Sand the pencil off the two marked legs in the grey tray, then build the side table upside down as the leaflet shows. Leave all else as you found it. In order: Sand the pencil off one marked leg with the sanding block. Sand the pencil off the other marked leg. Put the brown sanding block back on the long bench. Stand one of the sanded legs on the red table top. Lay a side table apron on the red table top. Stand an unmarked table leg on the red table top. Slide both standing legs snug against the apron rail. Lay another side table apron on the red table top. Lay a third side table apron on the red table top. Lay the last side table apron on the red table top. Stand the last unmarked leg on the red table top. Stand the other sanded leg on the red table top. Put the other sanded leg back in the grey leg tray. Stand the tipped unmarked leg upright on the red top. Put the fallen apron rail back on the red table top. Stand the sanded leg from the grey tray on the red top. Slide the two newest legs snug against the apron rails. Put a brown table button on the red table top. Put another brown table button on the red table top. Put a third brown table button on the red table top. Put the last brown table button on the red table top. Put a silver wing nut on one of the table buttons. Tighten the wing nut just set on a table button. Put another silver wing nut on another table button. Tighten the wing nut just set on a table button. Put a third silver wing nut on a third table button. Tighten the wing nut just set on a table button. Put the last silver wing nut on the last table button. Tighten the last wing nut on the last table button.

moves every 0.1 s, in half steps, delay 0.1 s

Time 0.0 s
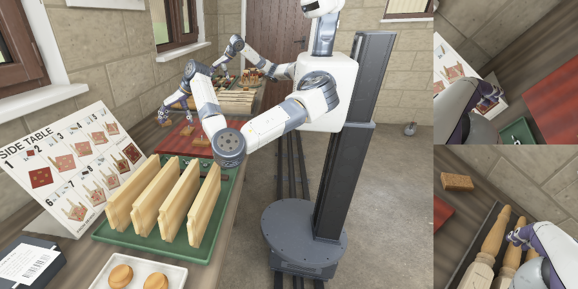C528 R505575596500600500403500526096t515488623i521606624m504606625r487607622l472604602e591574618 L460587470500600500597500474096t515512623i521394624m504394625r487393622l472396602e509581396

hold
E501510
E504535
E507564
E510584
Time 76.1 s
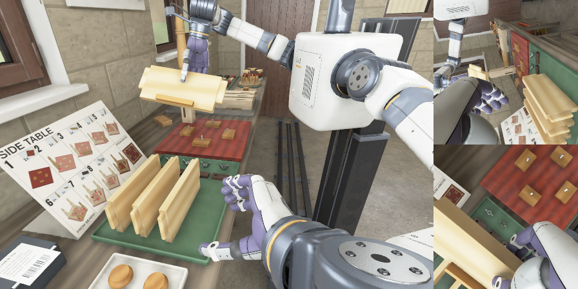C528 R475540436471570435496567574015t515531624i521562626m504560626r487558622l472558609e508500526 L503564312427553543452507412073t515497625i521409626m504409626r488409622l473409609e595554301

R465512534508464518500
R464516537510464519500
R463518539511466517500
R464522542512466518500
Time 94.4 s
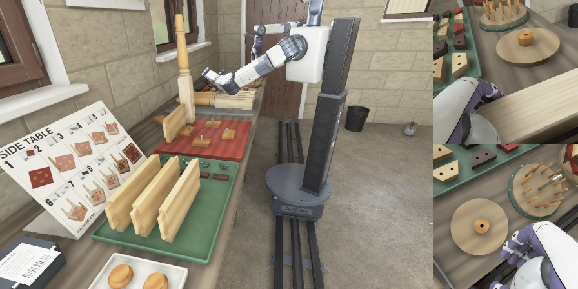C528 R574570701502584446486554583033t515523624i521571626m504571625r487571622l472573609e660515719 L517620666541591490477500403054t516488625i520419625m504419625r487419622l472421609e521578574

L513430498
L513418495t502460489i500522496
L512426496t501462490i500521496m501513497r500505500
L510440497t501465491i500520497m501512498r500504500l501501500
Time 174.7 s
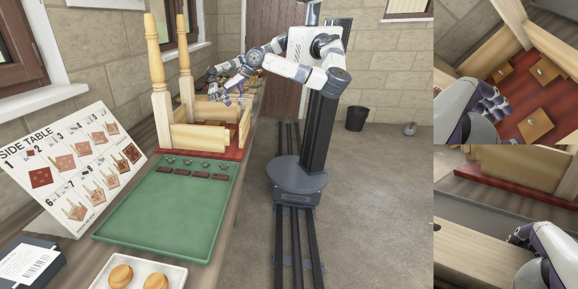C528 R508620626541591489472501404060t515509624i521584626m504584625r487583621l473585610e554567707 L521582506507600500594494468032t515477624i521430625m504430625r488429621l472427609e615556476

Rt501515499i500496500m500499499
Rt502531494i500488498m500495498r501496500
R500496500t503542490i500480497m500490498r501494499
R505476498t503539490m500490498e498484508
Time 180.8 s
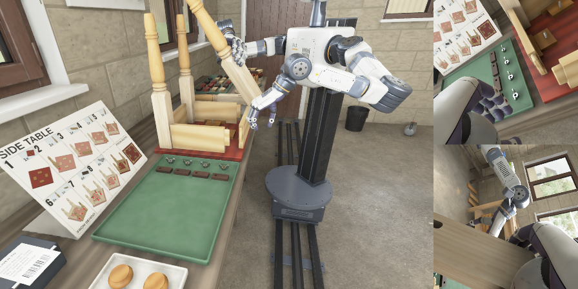C528 R521539492475577441569472434054t516512625i521581625m504581626r487581622l472580610e512544608 L543582436507600503600494494032t515477624i521430625m504430625r488429621l472427609e642556432

B523524531
B513513517
L500494508
hold
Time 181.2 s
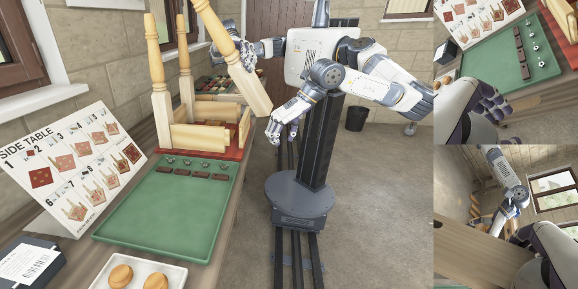C528 R525539466480577440575472440054t516512625i521581625m504581626r487581622l472580610e505544581 L553583412506600504600493503032t515477624i521430625m504430625r488429621l472427609e652556418

hold
hold
hold
hold
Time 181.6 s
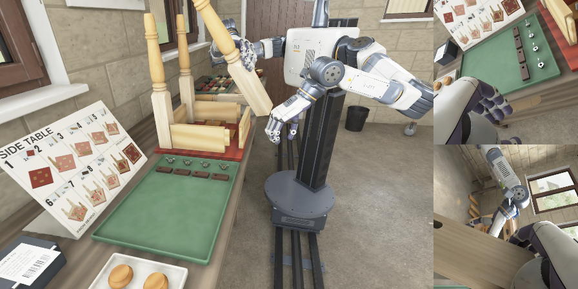C528 R525539469480577439575472440055t516512625i521581625m504581626r487581622l472580610e505544582 L553581414507600503600493503032t515477624i521430625m504430625r488429621l472427609e652556419

hold
hold
hold
hold
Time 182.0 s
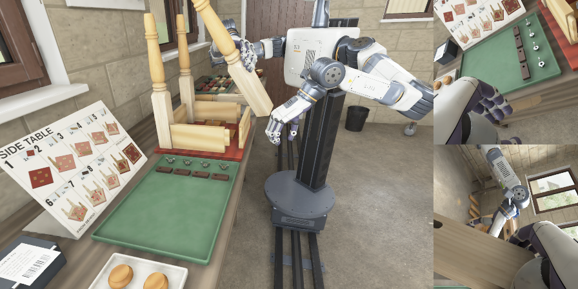C528 R525539468480577439575472440055t516512625i521581625m504581626r487581622l472580610e505544582 L553582414507600503600493503032t515477624i521430625m504430625r488429621l472427609e652556418

R506500486496496507500
R511506471488492514500
R514518454484486521500
R512528445481484526500
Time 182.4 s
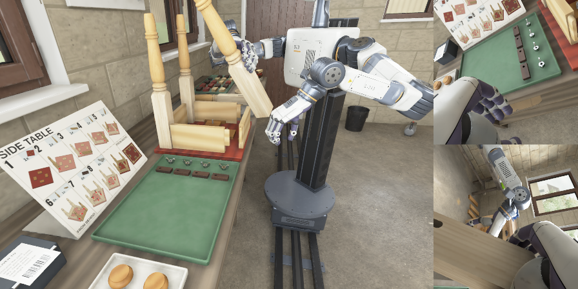C528 R526540465479574436578473443055t516512625i521581625m504581626r487581622l472580610e506545580 L553582414507600503600493503032t515477624i521430625m504430625r488429621l472427609e652556418

R507542446479482531500
R504550455479482531500
R495560469481482532500
R491564481482480531500
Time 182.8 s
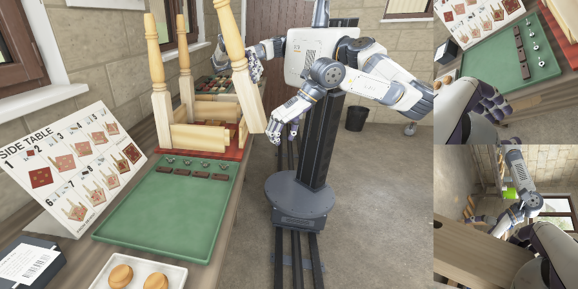C528 R527547454474561425588482455054t516512625i521581625m504581626r487581622l472580610e508552574 L553582414507600503600493503032t515477624i521430625m504430625r488429621l472427609e652556418

R484566498482480531500
R481564512484480529500
R481552521487484524500
R484534521491488517500
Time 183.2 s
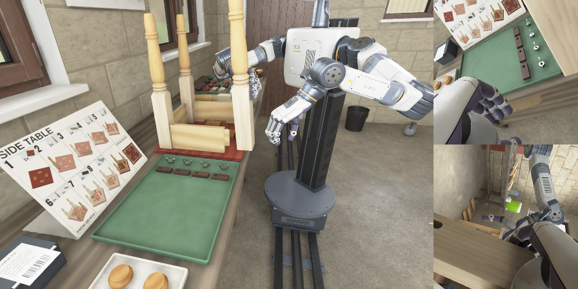C528 R524560452474546415595496469054t516512625i521581625m504581626r487581622l472580610e511562576 L553582414507600503600493503032t515477624i521430625m504430625r488429621l472427609e652556418

R491514514495494510500
R498504507498498504500
hold
hold
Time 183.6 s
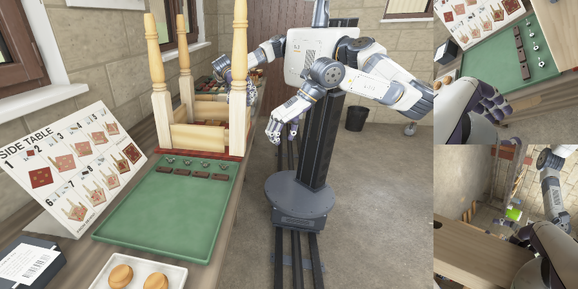C528 R522564455475540412596502474054t516512625i521581625m504581626r488581622l472580610e512566579 L553582414507600503600493503032t515477624i521430625m504430625r488429621l472427609e652556418

hold
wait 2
R501494501
Re497494503
hold
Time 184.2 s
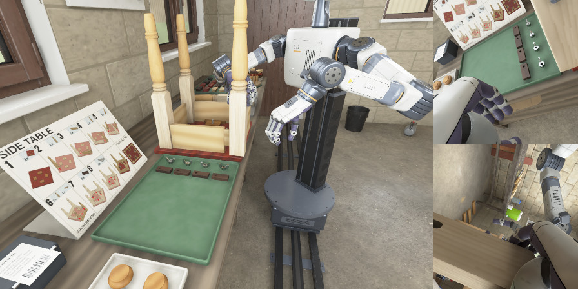C528 R522564455475541412596502474054t516512625i521581625m504581626r488581622l472580610e512566579 L553582414507600503600493503032t515477624i521430625m504430625r488429621l472427609e652556418

hold
hold
R497508520
R493520537
R492528544
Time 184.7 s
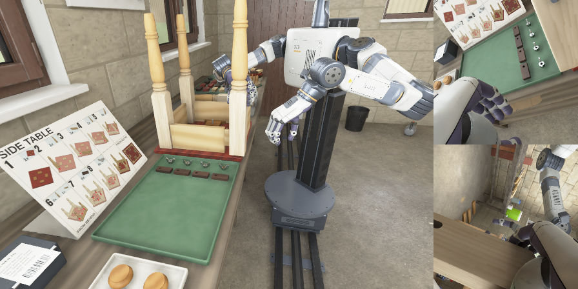C528 R522565455475541412596502474054t516512625i521581625m504581626r487581622l472580610e512566580 L553582414507600503600493503032t515477624i521430625m504430625r488429621l472427609e652556418

R495524535500498497500
R498520518
R500518508
Rt497535491m501489497r499495499
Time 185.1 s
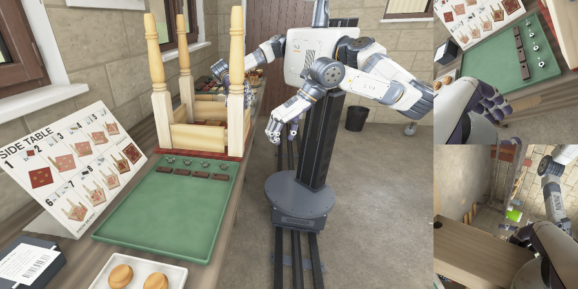C528 R520570462476541412597501474054t516512625i521581625m504581626r488581622l472580610e512570587 L553582414507600503600493503032t515477624i521430625m504430625r488429621l472427609e652556418

hold
hold
R500500500
hold
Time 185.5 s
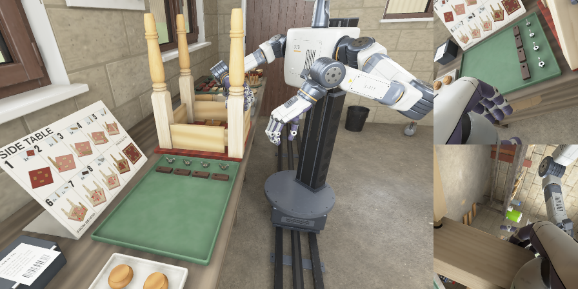C528 R520571462476541412597501474054t515512625i521581625m505581625r487581621l472580610e513571587 L553582414507600503600493503032t515477624i521430625m504430625r488429621l472427609e652556418

R500502500t498519497i500491499m500494499r500497500
Rt501500500i500501500m500500501r501500500
Rt500498500i500502500m500502500r500502500l500502500
Rt500496500i500504500m500504500r500504500l500505500
Rt500490499i500510500m500511499r500511500l500509500
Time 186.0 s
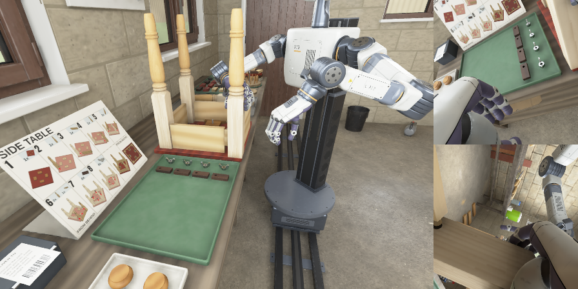C528 R520571462476541412597501474059t516509625i521583625m505583626r487582621l472581610e513571587 L553582414506600503600493503032t515477624i521430625m504430625r488429621l472427609e652556418

R500500500t500490499i500510500r500509500l501508499
Rt500495500i500505500m500504500r500505500
Rt500501500l500504499
Ri500498500r501499500l500502499
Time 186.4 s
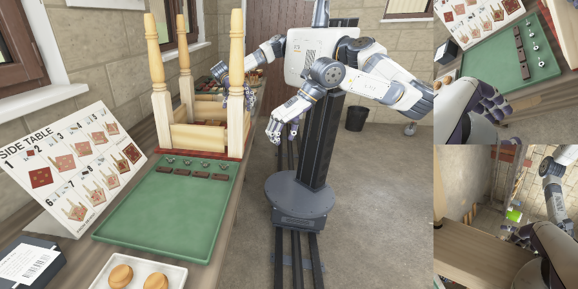C528 R520571462476541412597501475077t515500624i521592626m504591625r487591621l473590609e513571587 L553582414506600503600493503032t515477624i521430625m504430625r488429621l472427609e652556418

Rl500502499
Rl500501500
hold
hold
